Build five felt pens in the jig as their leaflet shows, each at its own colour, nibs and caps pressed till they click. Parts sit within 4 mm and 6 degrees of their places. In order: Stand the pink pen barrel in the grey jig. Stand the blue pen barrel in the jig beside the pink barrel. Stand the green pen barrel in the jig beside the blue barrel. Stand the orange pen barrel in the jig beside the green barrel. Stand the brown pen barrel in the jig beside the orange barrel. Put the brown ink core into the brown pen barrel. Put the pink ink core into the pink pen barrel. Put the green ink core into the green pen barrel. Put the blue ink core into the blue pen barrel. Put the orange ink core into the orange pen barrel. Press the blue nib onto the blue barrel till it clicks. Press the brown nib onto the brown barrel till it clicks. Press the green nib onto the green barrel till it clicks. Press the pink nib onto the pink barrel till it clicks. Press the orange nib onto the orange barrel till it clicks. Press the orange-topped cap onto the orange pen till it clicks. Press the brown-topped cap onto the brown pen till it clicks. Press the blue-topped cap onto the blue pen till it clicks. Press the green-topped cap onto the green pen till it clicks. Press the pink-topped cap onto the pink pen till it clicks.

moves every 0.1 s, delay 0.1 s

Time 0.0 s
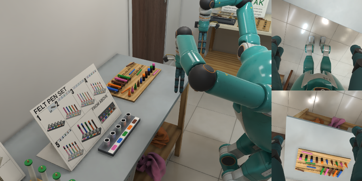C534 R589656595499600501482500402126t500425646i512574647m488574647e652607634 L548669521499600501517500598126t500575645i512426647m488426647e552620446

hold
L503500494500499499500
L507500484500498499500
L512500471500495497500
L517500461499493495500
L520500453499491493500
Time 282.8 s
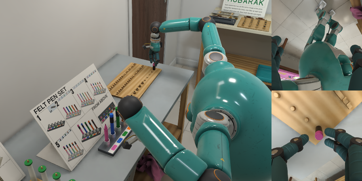C534 R530705637500600500470500595029t500476645i512523646m488523647e598634609 L513669409538591514466500594126t500575645i512426647m488426647e536631344

R500508500
hold
hold
Rt500503501i500496501m500495500
Rt500511501i500489501m500488500
Rt500511500i500488500
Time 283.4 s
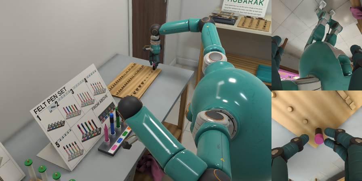C534 R530708637499600500470500595027t500477646i512521647m488521647e598634609 L513669409538591514466500594126t500575645i512426647m488426647e536631344

Rt500504499i500496499m500497499
Rt500510496i500492497m500492497
Rt500515493i500488495m500487495
Rt500519492i500485494m500484494
hold
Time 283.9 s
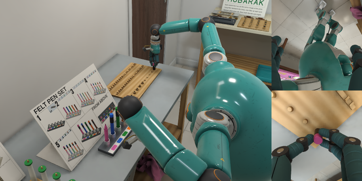C534 R530708637499600500470499595007t500488644i512511646m488511646e598634609 L513669409538591514466500594126t500575645i512426647m488426647e536631344

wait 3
Rt500515493
hold
hold
R500495500
R500489499
R498483495
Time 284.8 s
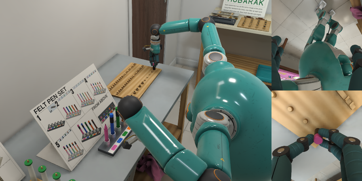C534 R530707637499600500470500595006t500488644i512511646m488511646e598634609 L513669409538591514466500594126t500575645i512426647m488426647e536631344

R496479488500499500500
R490478474500496499500
R485479461500493499500
R481482450500491500500
R480484444499489500500
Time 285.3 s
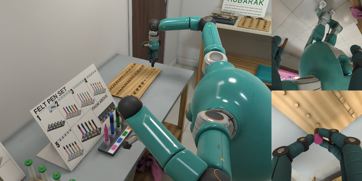C534 R526697626500600500464499593006t500488644i512511646m488511646e598633608 L513669409538591514466500594126t500575645i512426647m488426647e536631344

R479485442499487500500
R479485443499486500500
R479485443499485500500e471493497
R479485442499484499500e467490495
R479485442500484500500e463490492
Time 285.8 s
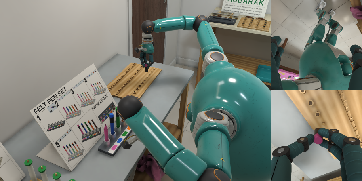C534 R514688595499600500443500582006t500488644i512511646m488511646e587631608 L513669409538591514466500594126t500575645i512426647m488426647e536631344

R479486443500483500500e461491490
R479486443499482500500e458490486
R478486442499482500500
R479486442499482500500
R479485443499482500500
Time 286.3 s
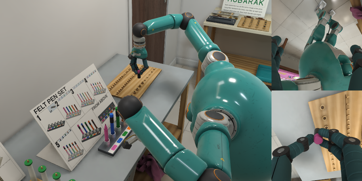C534 R501680563500600500419500559006t500488644i512511646m488511646e565625602 L513669409538591514466500594126t500575645i512426647m488426647e536631344

R479486443499481500500e457489470
R478486443500481500500e458488465
R478485443500482500500e460489461
R478485442500482500500
R479486442499482501500
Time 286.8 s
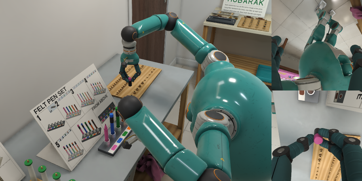C534 R489672531501600500404501527006t500488644i512511646m488511646e540619584 L513669409538591514466501594126t500575645i512426647m488426647e536631344

R479486442499483501500
R478486443500484500500e472495447
R478485442500485500500e477494443
R479485442500486501500e481496440
R478487443499486501500e485499437
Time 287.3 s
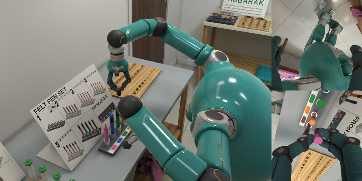C534 R476664500501600500400501495006t500488644i512511646m488511646e523617556 L513669409538591514466501594126t500575645i512426647m488426647e536631344

R479492445499488501500
R480497447500490501500
R484512456500491501500
R488527469500493501500
R493532484500496501500
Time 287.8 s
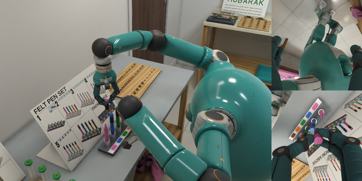C534 R465662471501600500404501473006t500488644i512511646m488511646e517620521 L513669409538591514466500594126t500575645i512426647m488426647e536631344

R497527495
R499516500
R500506500
R500501500
hold
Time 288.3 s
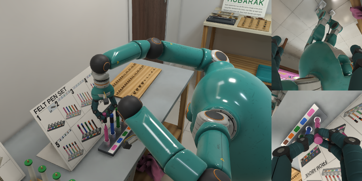C534 R463673467500600500405500470006t500488644i512511646m488511646e515626519 L513669409538591514466500594126t500575645i512426647m488426647e536631344

hold
hold
R501502500499500501500
R501505500498500501500
R501509501
R500512500
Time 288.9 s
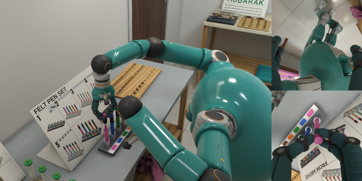C534 R463674467499600498405499470006t500488644i512511646m488511646e515626521 L513669409538591514466500594126t500575645i512426647m488426647e536631344

R500513500
R500512500
R500510500
R500508500t500517491i500485493m500484493
R500507500t500520489i500483492m500482491
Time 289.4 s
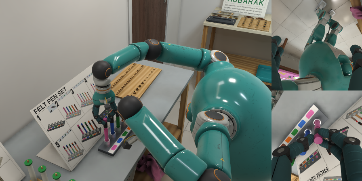C534 R463681467499600498405499470006t500488644i512511646m488511646e514629523 L513669409538591514466500594126t500575645i512426647m488426647e536631344

R500506500t500521489i500482492
R500506500m500481491
R500506500
R500508500
R500510500
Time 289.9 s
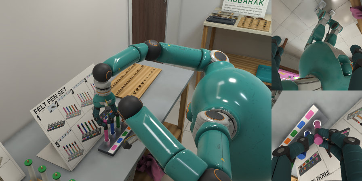C534 R463683467499600498405499470005t500489644i512511646m488511646e513630523 L513669409538591514466500594126t500575645i512426647m488426647e536631344

hold
hold
R500505500
R500501500
R499497500
